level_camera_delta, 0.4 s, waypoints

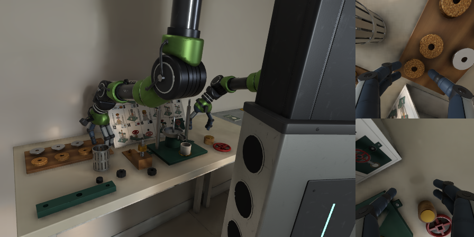R 139 365 999, -4 99 13, 96 0 26, 76, tips 0 -47 146, 12 46 147, -12 46 147. L -286 383 765, 0 100 0, -87 0 50, 54, tips 0 36 145, 12 -35 147, -12 -35 146. Base. Camera 1242, 2 31 95, 100 -8 0

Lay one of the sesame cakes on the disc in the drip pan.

R500500500500500500501t500500500i500501500m500501500 L500511501500500501501t500501500i500499500m500499500 B500500500
